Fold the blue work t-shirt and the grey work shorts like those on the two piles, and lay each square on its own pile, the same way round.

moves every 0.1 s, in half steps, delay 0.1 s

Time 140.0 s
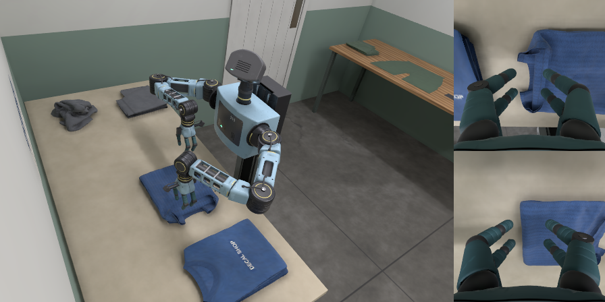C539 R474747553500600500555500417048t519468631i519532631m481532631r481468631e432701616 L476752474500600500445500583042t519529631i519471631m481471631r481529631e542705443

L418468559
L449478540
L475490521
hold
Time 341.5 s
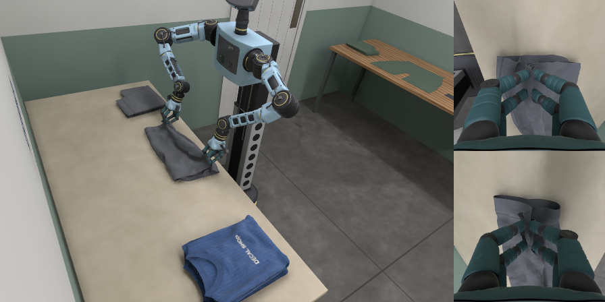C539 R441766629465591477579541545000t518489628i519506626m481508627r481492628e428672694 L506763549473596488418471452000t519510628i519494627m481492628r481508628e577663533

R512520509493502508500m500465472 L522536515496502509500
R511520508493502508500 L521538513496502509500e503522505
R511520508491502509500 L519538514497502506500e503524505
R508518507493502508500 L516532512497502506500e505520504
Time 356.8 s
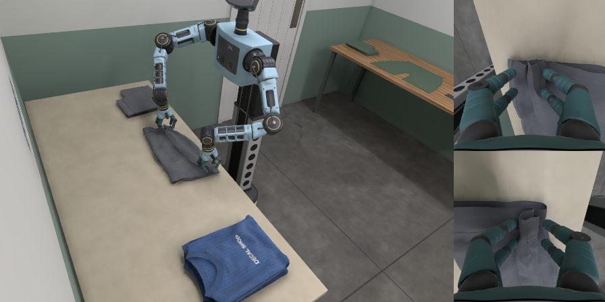C539 R441774627517598511586480547039t519472631i519528631m481528631r481472631e430675684 L506775550515598514414520453040t519528631i519472631m481472631r481528631e572701550

R522498511503500494500 L515498515504500495500
R526498513 L519498517503500496500
R528498514503500496500e498496501 L521498518
R528498514e498494501 L521498518501500497500
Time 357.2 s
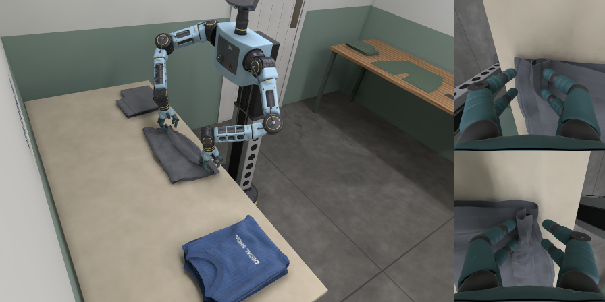C539 R445774629519597512585477547039t519472631i519528631m481528631r481472631e430675684 L509774552517597515414523453040t519528631i519472631m481472631r481528631e573701550

R529498516503500496500 L522498520503500496500
R529498516 L524498519
R530498518503500496500 L525500520503500496500
R529498516 L525498520503500496500
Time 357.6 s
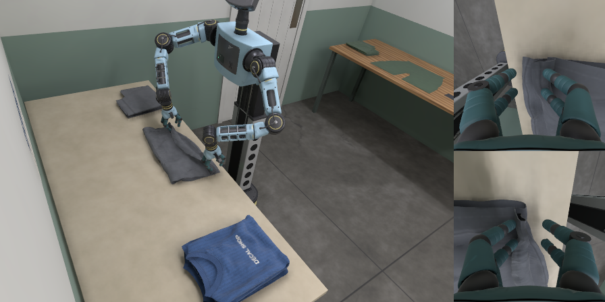C539 R449774631521597513585475547039t519472631i519528631m481528631r481472631e430675684 L512774555519597516415524454040t519528631i519472631m481472631r481528631e575700550

R529498516503500496500 L522498520
R527498515 L522498520503500496500
R526496513501500497500 L520498516
R524492514 L520494516501500497500
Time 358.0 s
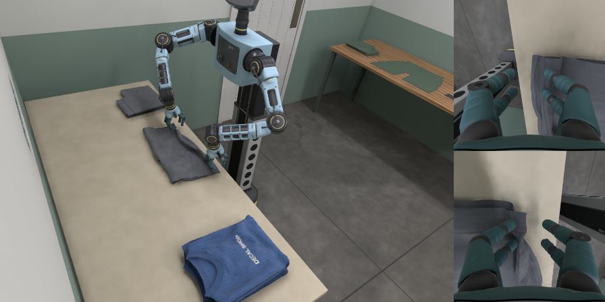C539 R454773633522596515585473546039t519472631i519528631m481528631r481472631e430675686 L516774558521596518415526454040t519528631i519472631m481472631r481528631e578699550

R523488512 L518490515
R521484513 L518486515
R520480512 L515482515
R515482510 L514484513
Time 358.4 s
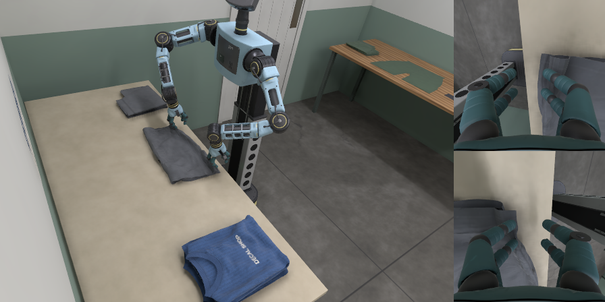C539 R458771635523596514585473546039t519472631i519528631m481528631r481472631e429674687 L519772560521596518415527454040t519528631i519472631m481472631r481528631e581697550

R514484508 L510486510
hold
hold
hold
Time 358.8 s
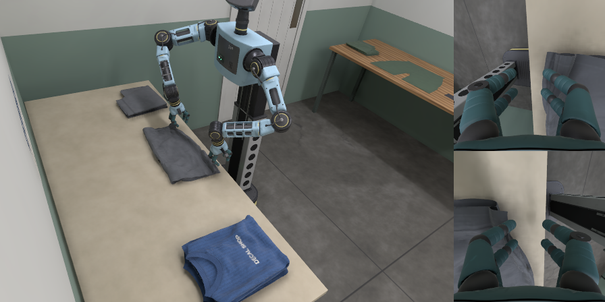C539 R459769636523596514584473546039t519472631i519528631m481528631r481472631e429673688 L520771561521596518415527454040t519528631i519472631m481472631r481528631e582696549

L501498502
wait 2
R501490502500502500500 L501488502499504503500
R501480502499506503500e496484500 L498478501499506503500
R502466499498510505500 L495462498498510505500
R503456498498514508500 L491452496498514508500
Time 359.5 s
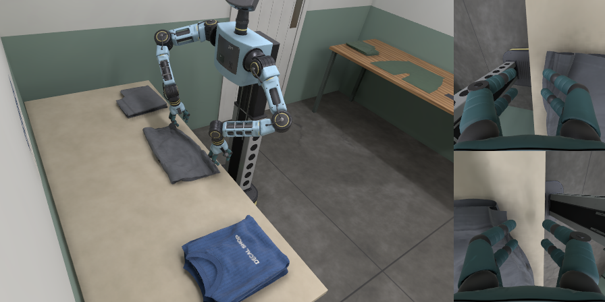C539 R459768636522596514585474545039t519472631i519528631m481528631r481472631e428671689 L520769561521596517414526456040t519528631i519472631m481472631r481528631e582694548

R504452495499516510500 L487446493499516510500
R508452493499518510500 L484446493497518511500
R509458491499518510500 L479452491498518513500
R509464488499518510500 L475460489497518511500
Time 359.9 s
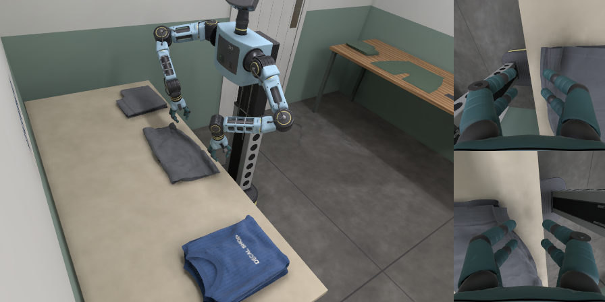C539 R460760635518598511590479537039t519472631i519528631m481528631r481472631e427666690 L518761559517598514409521463040t519528631i519472631m481472631r481528631e583690546

R508472486499522510500 L473468488499522510500
R511480483499528510500 L468474488499528510500
R513484479498536508500 L458480487499534510500
R517486472498540508500 L448482488496538509500
